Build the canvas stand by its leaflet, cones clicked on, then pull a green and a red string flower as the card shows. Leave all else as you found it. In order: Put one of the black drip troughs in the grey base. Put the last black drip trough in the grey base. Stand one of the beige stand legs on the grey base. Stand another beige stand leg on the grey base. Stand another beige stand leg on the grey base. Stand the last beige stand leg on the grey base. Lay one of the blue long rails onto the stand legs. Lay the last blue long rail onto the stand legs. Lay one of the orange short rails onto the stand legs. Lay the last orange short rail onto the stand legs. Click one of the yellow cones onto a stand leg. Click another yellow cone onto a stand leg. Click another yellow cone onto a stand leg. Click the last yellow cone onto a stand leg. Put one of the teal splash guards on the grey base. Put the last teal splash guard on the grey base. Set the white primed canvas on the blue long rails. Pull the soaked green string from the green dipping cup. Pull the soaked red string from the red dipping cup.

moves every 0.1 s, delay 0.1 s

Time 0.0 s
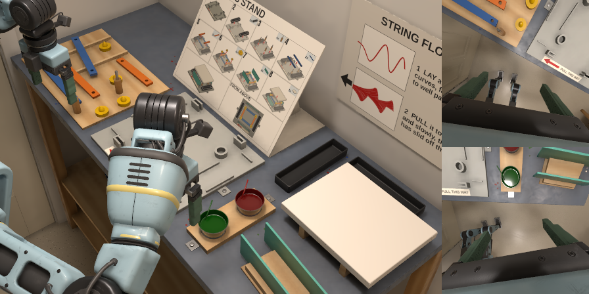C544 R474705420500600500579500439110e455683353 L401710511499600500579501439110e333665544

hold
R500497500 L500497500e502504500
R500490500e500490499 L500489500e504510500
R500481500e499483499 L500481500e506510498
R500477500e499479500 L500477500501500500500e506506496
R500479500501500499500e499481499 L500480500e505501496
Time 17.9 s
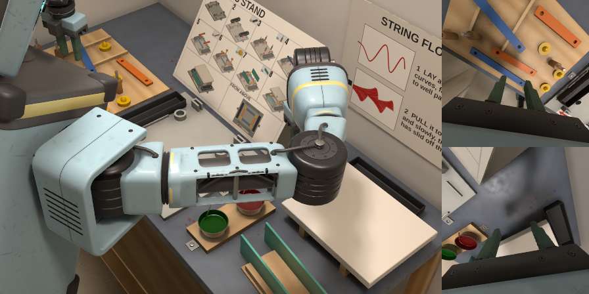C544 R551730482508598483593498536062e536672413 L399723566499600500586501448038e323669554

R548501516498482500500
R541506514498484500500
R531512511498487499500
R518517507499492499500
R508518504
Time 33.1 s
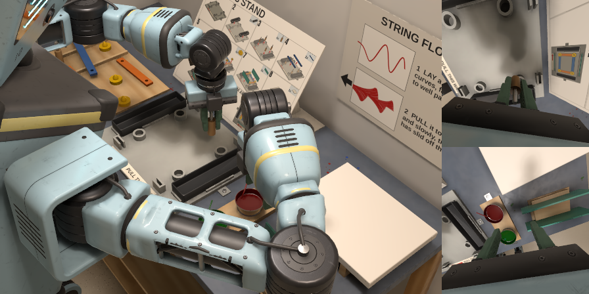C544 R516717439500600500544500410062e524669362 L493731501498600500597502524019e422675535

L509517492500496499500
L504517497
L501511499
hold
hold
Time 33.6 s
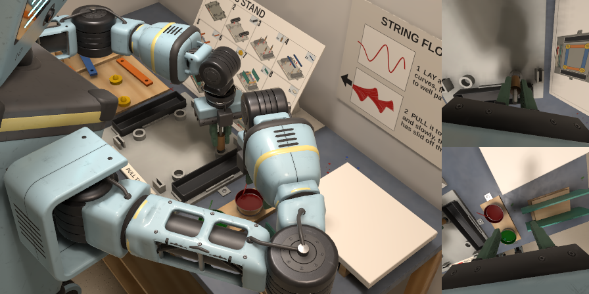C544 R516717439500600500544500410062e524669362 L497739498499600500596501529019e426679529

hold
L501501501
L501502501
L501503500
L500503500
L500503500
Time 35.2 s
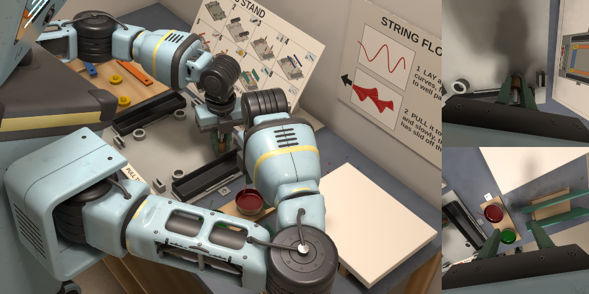C544 R516717439500600500544500410062e524669362 L497744498499600500596501529019e427682528

hold
hold
hold
L500492500
L500479500e500486503
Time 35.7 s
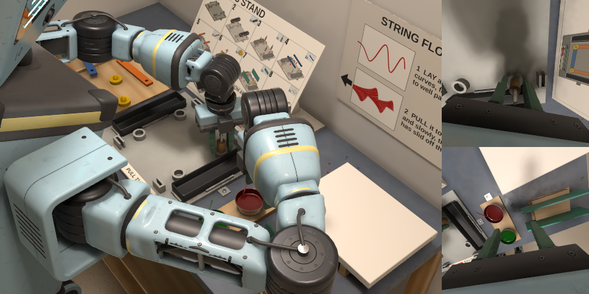C544 R516717439500600500544500410062e524669362 L497743498499600499596501529032e426682528

L499465500e500478505
L498454500e498476506
L488456505500500500506e492478514
L472469512500501500500e479484528
L459483519500502500500
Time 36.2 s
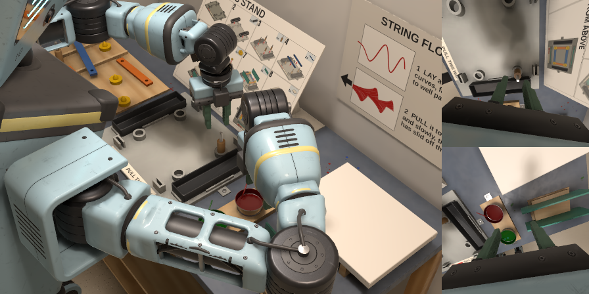C544 R516717439500600500544500410062e524669362 L493723499500600499596500529032e425672532

L453493522500503500500
L451498522500503500500
L450500522500503501500
L450500522500503501500e457500528
L450500522500502501500e454498526
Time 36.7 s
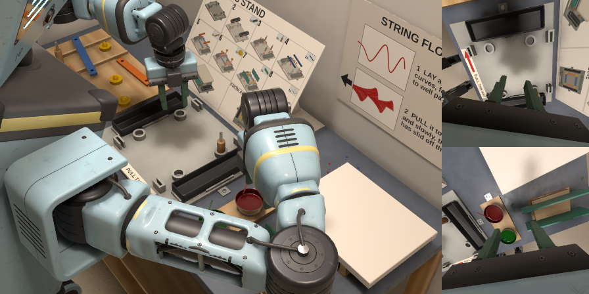C544 R516717439500600500544500410062e524669362 L467720511500600500597500523038e405671551

L450500522500502501500e452499523
L450501522500503501500e451501519
L450500522500503501500e448501516
L450500522500502501500e445500513
L451500522500503500500e442499509
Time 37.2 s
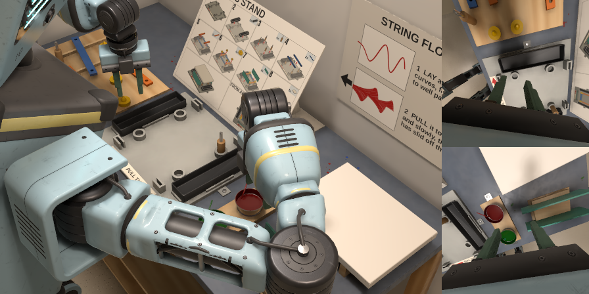C544 R516717439500600500544500410062e524669362 L440720523500600500598500519038e378671563

L451499522500503500500
L451499522500502501500
L451500522500502501500
L454503520500503501500
L459509518500503501500
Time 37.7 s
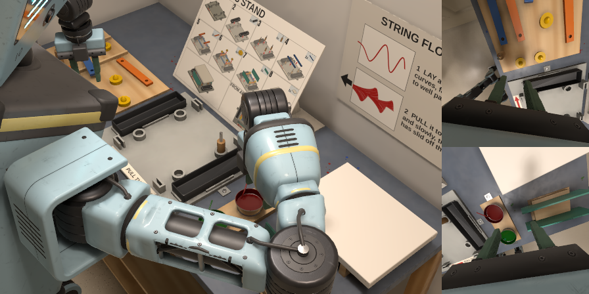C544 R516717439500600500544500410062e524669362 L413719535500600500599500514038e345670564

L471515513
L485519507
L496515502
L500507500
hold
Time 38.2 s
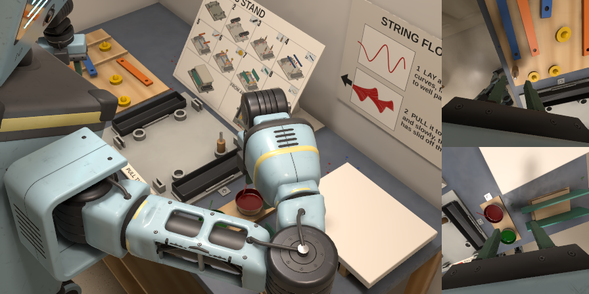C544 R516717439500600500544500410062e524669362 L403727540499600499599501512038e328672560

hold
L500508500
L500517500
L500521500
L500522500
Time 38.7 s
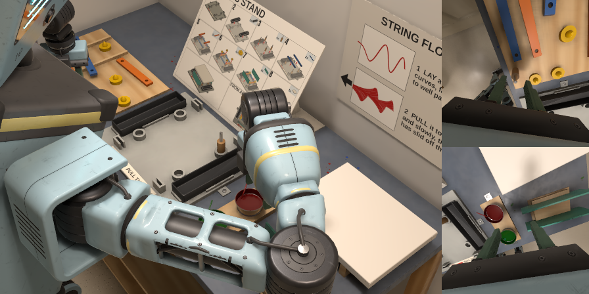C544 R516717439500600500544500410062e524669362 L402733540499600499599501512038e328675560

L500523500e501504500
L500523500
L500519500
L500515500
L500508500
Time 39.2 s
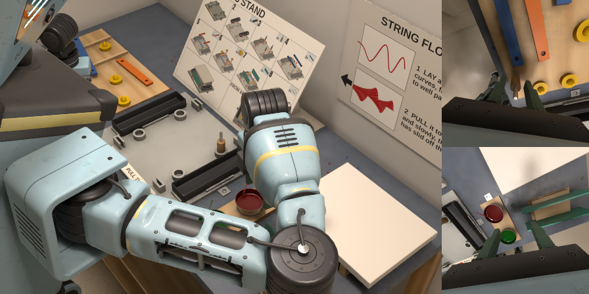C544 R516717439500600500544500410062e524669362 L402743540499600499599501512038e329677560

hold
hold
L500500500500500500472
hold
hold
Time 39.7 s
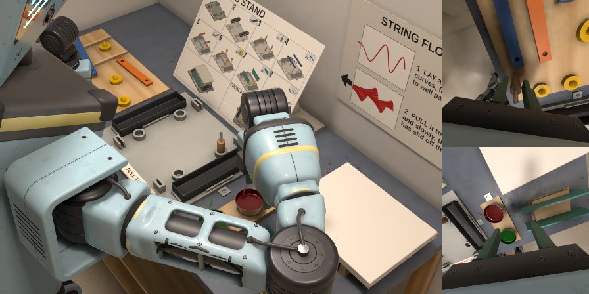C544 R516717439500600500544500410062e524669362 L402745540499600499599501512022e329678560

hold
L500498500
L502488500
L507479499
L522478497500499500500
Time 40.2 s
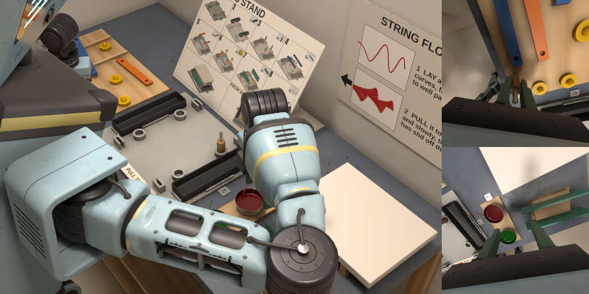C544 R516717439500600500544500410062e524669362 L403741540499600499599501512019e329677560

L537482496500497500500
L545488496500496500500e550500511
L548493495500497500500e551499509
L548496495500497500500
L548496495500496499500
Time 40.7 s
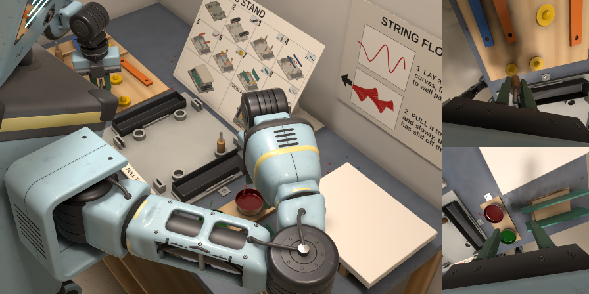C544 R516717439500600500544500410062e524669362 L425734538499600499599501517019e350677565

L548495495500496499500
L549496495500497500500
L549496495500497500500
L547496496501496499500
L547496496501496499500e543496487
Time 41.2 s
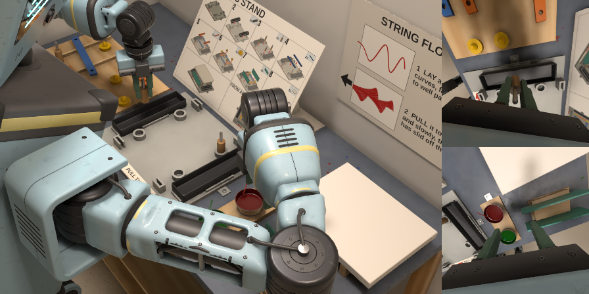C544 R516717439500600500544500410062e524669362 L452732535499600499597501524019e377678563

L545498495500497499500e539496486
L535505496500498499500
L523514498
L512517500500499500500
L505516500
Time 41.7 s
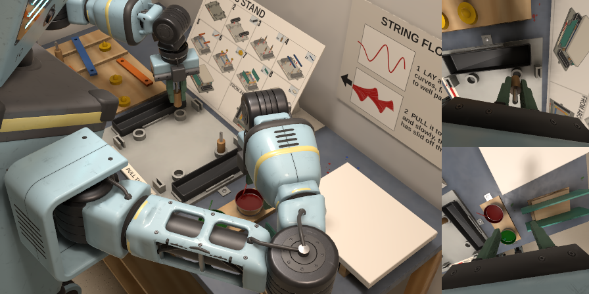C544 R516717439500600500544500410062e524669362 L470735533499600499596501528019e396678556

L501509500
L500503500
hold
hold
L499502499500500499500
L499503499
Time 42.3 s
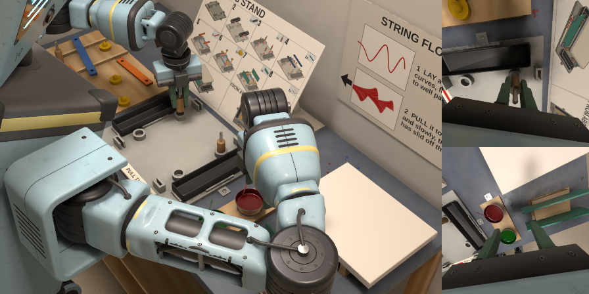C544 R516717439500600500544500410062e524669362 L471738533499600499596501529019e397681555

L499504500
L500504500
L500505500
L500505500
L500505500
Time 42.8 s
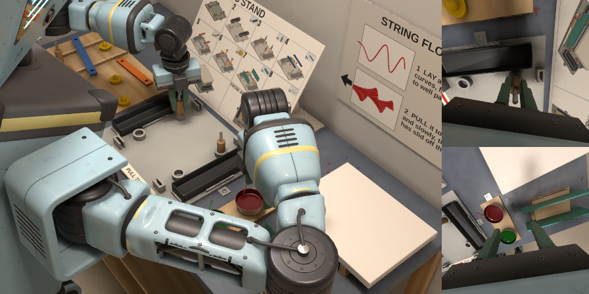C544 R516717439500600500544500410062e524669362 L471741533500600499596500529019e397682555

L500506500
L500507500
L500507500
L500504500
hold
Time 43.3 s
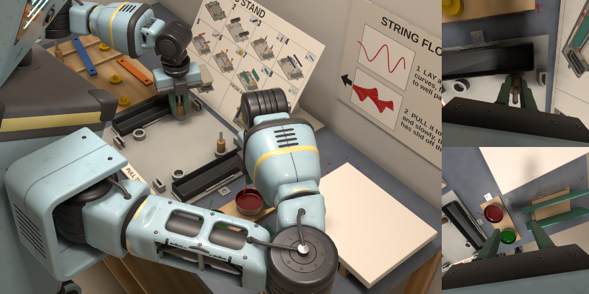C544 R516717439500600500544500410062e524669362 L471744533500600499596500529019e397684554

hold
L500501500500500500513
hold
hold
hold
L500493500
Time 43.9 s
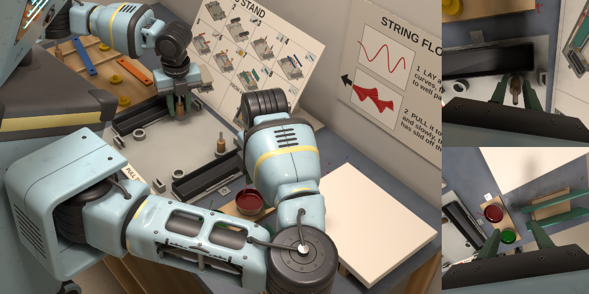C544 R516717439500600500544500410062e524669362 L471744533500600499596500529032e397684554

L500480500
L500466500e501480503
L499456500
L491457506500500500506
L477468516500501500500
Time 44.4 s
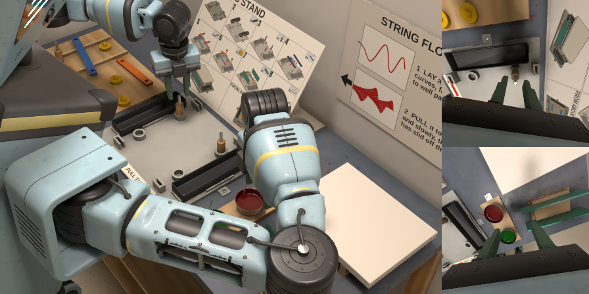C544 R516717439500600500544500410062e524669362 L470728533500600500596500529032e397677556

L466480524500502500500
L460491528500502500500e458494516
L458498529500502501500e457496513
L457500529500503501500e456500510
L457500529500503501500e453499508
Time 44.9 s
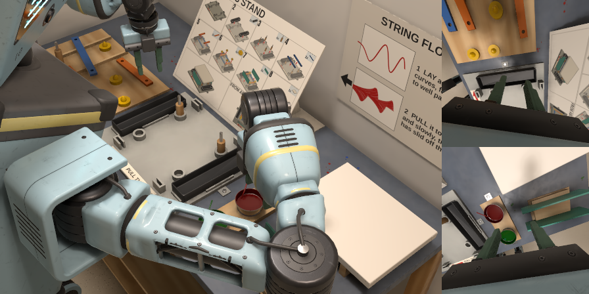C544 R516717439500600500544500410062e524669362 L448720548500600500597500525038e372672564

L457500529500502501500
L458498529500502500500
L457499530500502500500
L458499530500503501500
L458500529500503501500
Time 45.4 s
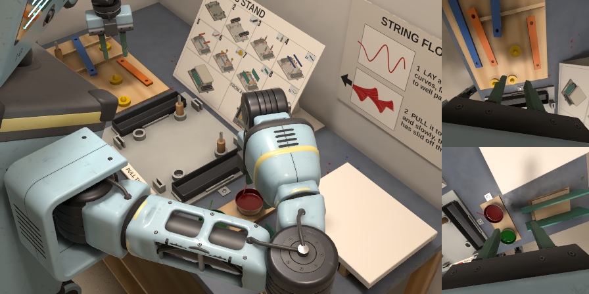C544 R516717439500600500544500410062e524669362 L424720565500600500598500520038e347672565

L457500529500502500500e459495492
L457499529500502500500
L457498529500502501500
L457500529500502501500
L458499530501502500500
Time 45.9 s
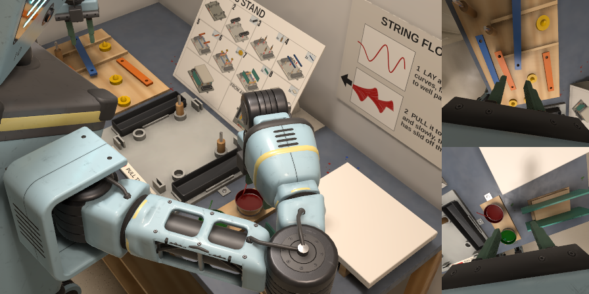C544 R516717439500600500544500410062e524669362 L403720579500600499599500516038e330670561

L458499530501502500500
L460503527500502501500
L466510523500502501500
L476516517
L489518508500501500500
